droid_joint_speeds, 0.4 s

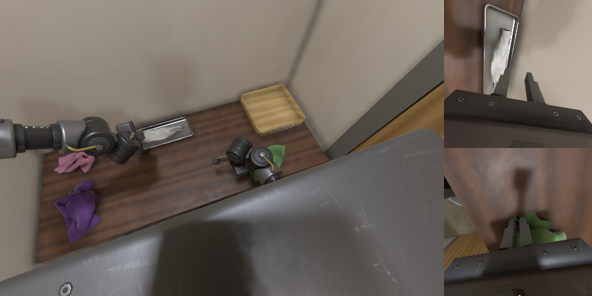R joints -3 0 -7 94 -31 -90 -51, 376 -180 14, 1 0 -100, 100 -1 1, 8. L joints 78 21 -126 97 -28 -58 59, 601 160 175, 72 -1 -70, 70 0 72, 30. Torso joints 943. Base. Camera 110 -21 819, 43 -16 -89, -34 -94 0

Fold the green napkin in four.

[0.01, -0.03, 0.04, 0.00, -0.01, -0.03, -0.03, 0.94, 0.00, 0.00, 0.00, 0.00, 0.00, 0.00, 0.00, 0.73, 0.000, 0.000, 0.000, 0.000]
